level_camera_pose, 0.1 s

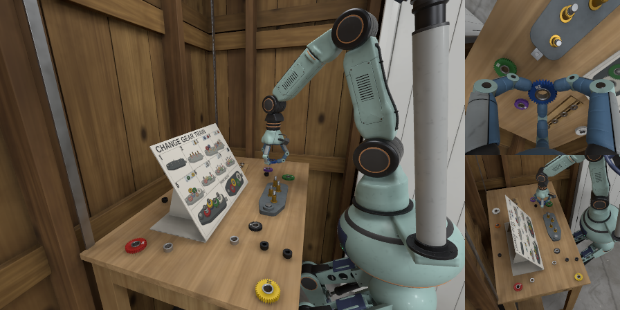R 167 312 901, 0 100 0, -100 0 8, 39, tips 0 -27 132, 23 14 132, -25 14 132. Base. Camera 404, -1 29 96, 100 2 0
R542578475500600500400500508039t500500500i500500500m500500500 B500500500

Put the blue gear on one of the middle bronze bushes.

R542578475500600500400500508024t500509496i488494494m513492494 B496533500
